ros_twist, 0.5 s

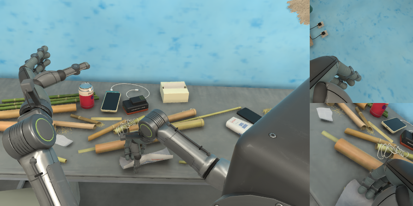R 647 -191 826, -11 18 -98, 89 -41 -18, 64, tips 18 15 148, 25 97 149, 5 97 149, -15 98 145, -33 101 130. L 703 3 1291, 24 -96 15, -97 -24 0, 114, tips 18 13 147, 25 -124 148, 5 -124 149, -15 -125 145, -33 -123 122. Camera 74 338 1641, 55 -61 -57, -71 -70 5

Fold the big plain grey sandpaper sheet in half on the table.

right_twist: {linear: {x: -0.015, y: 0.007, z: 0.000}, angular: {x: 0.01, y: 0.01, z: 0.02}}
right_gripper: {position: 0.065}
right_thumb: {thumb_x: 0.000, thumb_y: 0.000, thumb_z: 0.000}
right_index: {index_x: 0.000, index_y: 0.000, index_z: 0.000}
right_middle: {middle_x: 0.000, middle_y: 0.000, middle_z: 0.000}
right_ring: {ring_x: 0.000, ring_y: 0.000, ring_z: 0.000}
right_little: {little_x: 0.000, little_y: 0.000, little_z: 0.000}
left_twist: {linear: {x: 0.000, y: 0.001, z: 0.000}, angular: {x: 0.00, y: 0.00, z: 0.00}}
left_gripper: {position: 0.114}
left_thumb: {thumb_x: 0.000, thumb_y: 0.000, thumb_z: 0.000}
left_index: {index_x: 0.000, index_y: 0.000, index_z: 0.000}
left_middle: {middle_x: 0.000, middle_y: 0.000, middle_z: 0.000}
left_ring: {ring_x: 0.000, ring_y: 0.000, ring_z: 0.000}
left_little: {little_x: 0.000, little_y: 0.000, little_z: 0.000}
